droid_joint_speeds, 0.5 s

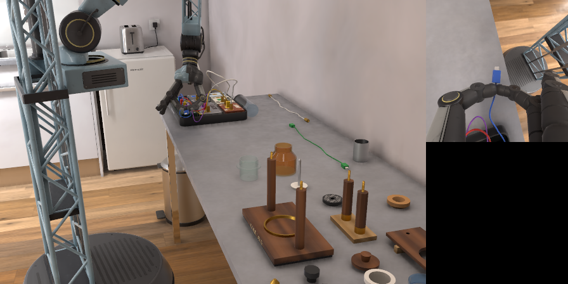R joints 15 42 28 134 -55 48 -90, 420 -23 108, -29 -39 -87, -87 48 8, 0, tips 0 -12 159, 30 104 173, 0 6 162, -30 97 175. Torso joints 576. Base. Camera -250 -1659 599, 41 85 -33, 90 -44 -3

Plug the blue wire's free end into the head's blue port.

[0.22, -0.41, 0.29, -0.16, 0.91, 0.25, 0.15, 1.00, 0.000, 0.008, -0.006, 0.000, -0.002, 0.003, 0.000, -0.010, -0.008, 0.000, -0.004, 0.002, 0.002, 0.000, 0.000, 0.000]
